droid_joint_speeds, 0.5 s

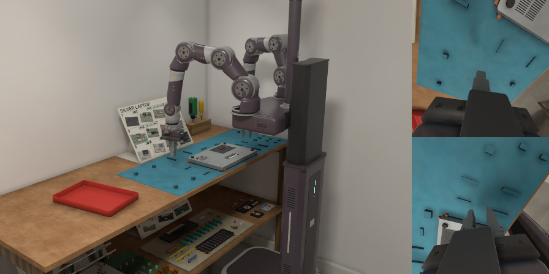R joints 11 18 67 92 3 4 46, 313 -237 68, -2 1 -100, -87 -49 1, 28. L joints 18 40 30 100 1 9 -94, 392 294 89, 1 0 -100, -97 -25 -1, 0. Torso joints 810. Base. Camera -928 1764 785, 58 -76 -30, -80 -61 0

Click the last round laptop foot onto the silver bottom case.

[0.39, 0.58, -0.46, -0.74, 0.10, 0.62, 0.02, 0.70, 0.27, 0.08, -0.05, -0.13, 0.02, 0.10, -0.28, 1.00, 0.002, 0.000, 0.000, 0.000]
